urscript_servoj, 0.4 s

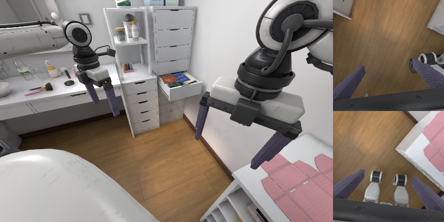R joints 106 7 -82 94 -73 99 -91, 371 34 179, 0 0 -100, 0 -100 0, 128. L joints 27 107 -21 110 106 -92 13, 324 491 133, 0 0 -100, 0 -100 0, 128. Torso joints 271. Base. Head 35 40. Camera 139 49 449, 62 44 -64, 58 -82 0
servoj([1.8559, 0.1296, -1.4267, 1.6389, -1.2728, 1.7235, -1.5875]) # right
rq_move(0) # right
servoj([0.4738, 1.8637, -0.3640, 1.9153, 1.8582, -1.6034, 0.2290]) # left
rq_move(0) # left
set_torso([0.271])
set_base([0.000, 0.000, 0.0000])
set_head([0.6166, 0.7002])

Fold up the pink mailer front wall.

servoj([1.8568, 0.1279, -1.4272, 1.6379, -1.2725, 1.7247, -1.5870]) # right
servoj([0.4806, 1.8679, -0.3723, 1.9179, 1.8600, -1.5968, 0.2276]) # left
set_base([0.000, 0.000, -0.2278])
